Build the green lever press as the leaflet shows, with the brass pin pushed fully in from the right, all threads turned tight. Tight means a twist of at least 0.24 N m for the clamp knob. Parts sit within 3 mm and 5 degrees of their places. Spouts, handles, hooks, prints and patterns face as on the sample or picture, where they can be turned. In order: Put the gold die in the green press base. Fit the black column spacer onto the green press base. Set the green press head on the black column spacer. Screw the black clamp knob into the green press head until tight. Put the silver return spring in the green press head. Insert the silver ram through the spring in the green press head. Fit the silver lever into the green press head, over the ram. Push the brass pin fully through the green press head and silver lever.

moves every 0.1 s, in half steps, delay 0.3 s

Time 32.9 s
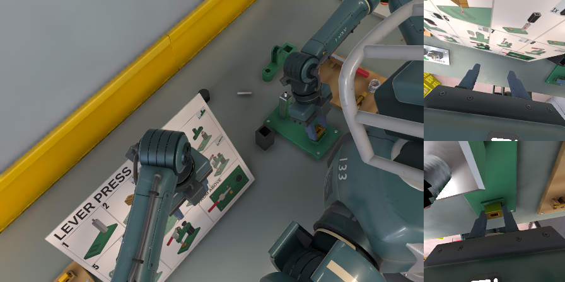C560 R545704366526594476569499572034e588639426 L467663309500600500568500573061e454622236

hold
R500504500500500500513
hold
hold
hold
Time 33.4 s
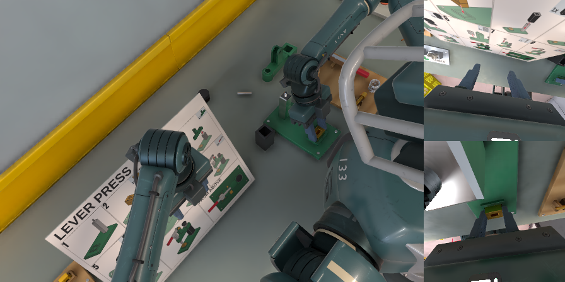C560 R545705366526594476569499572034e587639426 L467663309500600500568500573061e454622236

hold
hold
R499488502
R496472505
R491448511500502500500 L506502508
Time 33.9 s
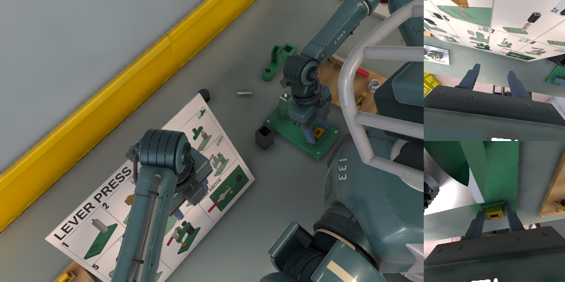C560 R545706366526594476569499572047e587639426 L467663309500600500568500573061e454622236

R489428517501506498500 L513506519
R483418533506514499500e518458494 L526510537500502500500
R481420549510522498500e524454493 L539516553500504500500
R481434554513528497500 L551520565500504500500
